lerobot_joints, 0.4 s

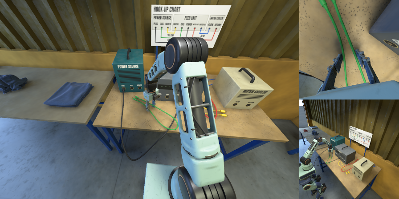R joints -16 42 7 97 -6 42 -24, 518 183 25, -1 0 -100, 76 -65 0, 53. Torso joints 345. Base. Camera 0 143 662, 69 7 -72, 10 -100 0
{"j1.pos": -15.6, "j2.pos": 42.1, "j3.pos": 6.6, "j4.pos": 96.7, "j5.pos": -6.5, "j6.pos": 41.8, "j7.pos": -24.2, "grip.pos": 38, "t1.pos": 345.2, "forward.pos": 0.0, "left.pos": 0.0, "turn_left.pos": 0.0}

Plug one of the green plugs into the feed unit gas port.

{"j1.pos": -15.6, "j2.pos": 42.0, "j3.pos": 6.6, "j4.pos": 96.8, "j5.pos": -6.5, "j6.pos": 41.8, "j7.pos": -24.2, "grip.pos": 55, "t1.pos": 345.2, "forward.pos": 0.0, "left.pos": 0.0, "turn_left.pos": 0.0}
